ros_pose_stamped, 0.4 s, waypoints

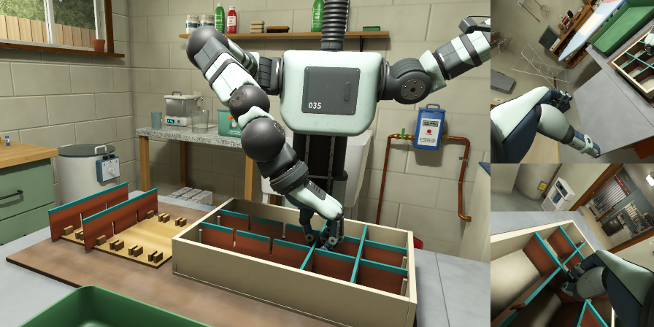R 560 -30 63, -4 3 -100, 14 99 2, 2, tips 12 29 104, 17 43 106, 3 45 104, -11 40 103. L 468 283 312, 0 0 -100, -100 0 0, 81, tips 13 10 103, 18 -89 104, 3 -89 105, -11 -90 102. Base. Camera 1095 -84 334, -96 -14 -25, -15 99 3
right_pose: {position: {x: 0.5598, y: -0.0304, z: 0.0629}, orientation: {x: -0.070, y: -0.997, z: -0.014, w: 0.019}}
right_gripper: {position: 0.0023}
right_thumb: {thumb_x: 0.0123, thumb_y: 0.0291, thumb_z: 0.1044}
right_index: {index_x: 0.0172, index_y: 0.0433, index_z: 0.1057}
right_middle: {middle_x: 0.0031, middle_y: 0.0448, middle_z: 0.1043}
right_ring: {ring_x: -0.0106, ring_y: 0.0404, ring_z: 0.1026}
left_pose: {position: {x: 0.4682, y: 0.2827, z: 0.3122}, orientation: {x: 0.705, y: -0.709, z: 0.000, w: 0.001}}
left_gripper: {position: 0.0806}
left_thumb: {thumb_x: 0.0126, thumb_y: 0.0103, thumb_z: 0.1033}
left_index: {index_x: 0.0177, index_y: -0.0890, index_z: 0.1043}
left_middle: {middle_x: 0.0034, middle_y: -0.0895, middle_z: 0.1053}
left_ring: {ring_x: -0.0105, ring_y: -0.0901, ring_z: 0.1021}
base: {forward: 0.0000, left: 0.0000, turn_left: 0.000}

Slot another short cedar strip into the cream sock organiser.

right_pose: {position: {x: 0.5597, y: -0.0307, z: 0.0633}, orientation: {x: -0.070, y: -0.997, z: -0.014, w: 0.019}}
right_gripper: {position: 0.0063}
right_thumb: {thumb_x: 0.0122, thumb_y: 0.0270, thumb_z: 0.1045}
right_index: {index_x: 0.0172, index_y: 0.0451, index_z: 0.1067}
right_middle: {middle_x: 0.0031, middle_y: 0.0471, middle_z: 0.1042}
right_ring: {ring_x: -0.0108, ring_y: 0.0426, ring_z: 0.1024}
left_pose: {position: {x: 0.4682, y: 0.2817, z: 0.3124}, orientation: {x: 0.705, y: -0.709, z: 0.000, w: 0.000}}
